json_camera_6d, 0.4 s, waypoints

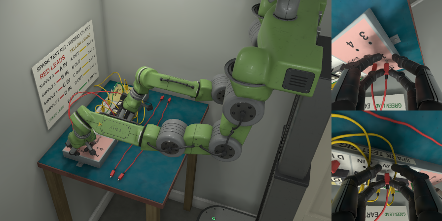R -194 40 1542, -48 68 56, -2 63 -78, 18, tips 18 -17 147, 18 17 147, -18 12 144, -18 -11 144. L -341 147 1408, -26 47 84, -80 39 -46, 19, tips 18 17 146, 18 -17 146, -18 -11 145, -18 11 145. Base. Camera 1092, 2 -77 -64
{"right": {"position": [-0.194, 0.040, 1.542], "rotation": [0.875, 0.387, 0.290, -0.019, 0.627, -0.779], "gripper": 0.018, "thumb": [0.018, -0.017, 0.147], "index": [0.018, 0.017, 0.147], "middle": [-0.018, 0.012, 0.144], "ring": [-0.018, -0.011, 0.144]}, "left": {"position": [-0.341, 0.147, 1.408], "rotation": [0.541, 0.796, -0.270, -0.799, 0.385, -0.462], "gripper": 0.019, "thumb": [0.018, 0.017, 0.146], "index": [0.018, -0.017, 0.146], "middle": [-0.018, -0.011, 0.145], "ring": [-0.018, 0.011, 0.145]}, "base": [0.000, 0.000, 0.000]}

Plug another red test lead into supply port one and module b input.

{"right": {"position": [-0.199, 0.043, 1.544], "rotation": [0.872, 0.393, 0.293, -0.020, 0.626, -0.780], "gripper": 0.018, "thumb": [0.018, -0.017, 0.147], "index": [0.018, 0.017, 0.147], "middle": [-0.018, -0.002, 0.138], "ring": [-0.018, 0.004, 0.137]}, "left": {"position": [-0.344, 0.148, 1.414], "rotation": [0.541, 0.797, -0.270, -0.799, 0.385, -0.463], "gripper": 0.019, "thumb": [0.018, 0.017, 0.147], "index": [0.018, -0.017, 0.146], "middle": [-0.018, 0.003, 0.138], "ring": [-0.018, -0.003, 0.138]}, "base": [0.000, 0.000, 0.000]}
